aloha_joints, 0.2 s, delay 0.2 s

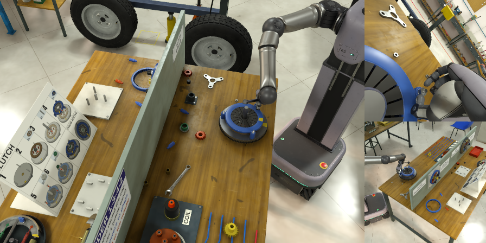R joints 95 28 57 73 107 102 4, 470 -190 75, -3 -3 -100, -80 -60 5, 11, tips 14 23 90, 14 56 91, 6 37 62, -8 34 55. Torso joints 798. Base. Camera 1463 282 1244, -46 -43 -78, -69 73 0
[1.656, 0.481, 0.996, 1.283, 1.866, 1.776, 0.075, 0.14, 0.014, 0.023, 0.090, 0.014, 0.056, 0.091, 0.006, 0.037, 0.062, -0.008, 0.034, 0.055, 0.798, 0.000, 0.000, 0.000]

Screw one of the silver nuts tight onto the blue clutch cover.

[1.813, 0.579, 0.854, 1.803, 1.300, 1.575, -0.459, 0.14, 0.014, 0.022, 0.090, 0.014, 0.056, 0.091, 0.006, 0.037, 0.062, -0.008, 0.034, 0.056, 0.799, 0.000, 0.000, 0.000]
